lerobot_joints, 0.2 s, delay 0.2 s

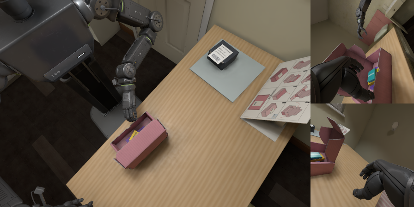R joints 20 59 -24 90 104 -49 -37, 523 -309 948, 6 38 -92, 78 56 28, 36, tips 13 15 105, 17 64 105, 3 63 105, -10 64 102, -23 66 92. L joints 5 47 -56 136 -9 -45 29, 356 52 907, 43 -11 -90, -59 72 -37, 62, tips 12 -2 105, 18 -76 105, 3 -77 105, -11 -77 102, -23 -78 91. Torso joints 793. Base. Camera 651 18 1669, -31 18 -93, 67 74 -8
{"right_j1.pos": 20.0, "right_j2.pos": 59.4, "right_j3.pos": -24.5, "right_j4.pos": 89.8, "right_j5.pos": 104.0, "right_j6.pos": -49.0, "right_j7.pos": -37.5, "right_grip.pos": 45, "right_thumb_x.pos": 12.7, "right_thumb_y.pos": 14.9, "right_thumb_z.pos": 104.7, "right_index_x.pos": 17.2, "right_index_y.pos": 63.8, "right_index_z.pos": 105.3, "right_middle_x.pos": 2.9, "right_middle_y.pos": 63.3, "right_middle_z.pos": 105.4, "right_ring_x.pos": -10.2, "right_ring_y.pos": 64.1, "right_ring_z.pos": 101.9, "right_little_x.pos": -23.3, "right_little_y.pos": 65.7, "right_little_z.pos": 91.7, "left_j1.pos": 4.5, "left_j2.pos": 47.3, "left_j3.pos": -55.7, "left_j4.pos": 135.9, "left_j5.pos": -9.4, "left_j6.pos": -45.2, "left_j7.pos": 28.9, "left_grip.pos": 77, "left_thumb_x.pos": 12.4, "left_thumb_y.pos": -1.7, "left_thumb_z.pos": 104.5, "left_index_x.pos": 18.0, "left_index_y.pos": -76.0, "left_index_z.pos": 105.5, "left_middle_x.pos": 3.3, "left_middle_y.pos": -76.5, "left_middle_z.pos": 105.4, "left_ring_x.pos": -10.6, "left_ring_y.pos": -76.9, "left_ring_z.pos": 102.2, "left_little_x.pos": -22.8, "left_little_y.pos": -78.1, "left_little_z.pos": 90.6, "t1.pos": 793.2, "forward.pos": 0.0, "left.pos": 0.0, "turn_left.pos": 0.0}

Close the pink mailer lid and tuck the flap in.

{"right_j1.pos": 19.8, "right_j2.pos": 59.3, "right_j3.pos": -24.2, "right_j4.pos": 89.2, "right_j5.pos": 104.6, "right_j6.pos": -49.2, "right_j7.pos": -38.3, "right_grip.pos": 45, "right_thumb_x.pos": 13.4, "right_thumb_y.pos": 15.6, "right_thumb_z.pos": 104.5, "right_index_x.pos": 17.2, "right_index_y.pos": 63.9, "right_index_z.pos": 105.3, "right_middle_x.pos": 2.9, "right_middle_y.pos": 63.2, "right_middle_z.pos": 105.4, "right_ring_x.pos": -10.2, "right_ring_y.pos": 64.2, "right_ring_z.pos": 101.9, "right_little_x.pos": -23.2, "right_little_y.pos": 66.2, "right_little_z.pos": 91.9, "left_j1.pos": 4.8, "left_j2.pos": 46.8, "left_j3.pos": -55.9, "left_j4.pos": 135.9, "left_j5.pos": -9.5, "left_j6.pos": -45.8, "left_j7.pos": 28.5, "left_grip.pos": 78, "left_thumb_x.pos": 11.9, "left_thumb_y.pos": -1.6, "left_thumb_z.pos": 104.5, "left_index_x.pos": 18.0, "left_index_y.pos": -76.2, "left_index_z.pos": 105.4, "left_middle_x.pos": 3.3, "left_middle_y.pos": -76.9, "left_middle_z.pos": 105.4, "left_ring_x.pos": -10.6, "left_ring_y.pos": -77.0, "left_ring_z.pos": 102.2, "left_little_x.pos": -22.8, "left_little_y.pos": -78.2, "left_little_z.pos": 90.9, "t1.pos": 793.2, "forward.pos": 0.5, "left.pos": -0.3, "turn_left.pos": 0.0}
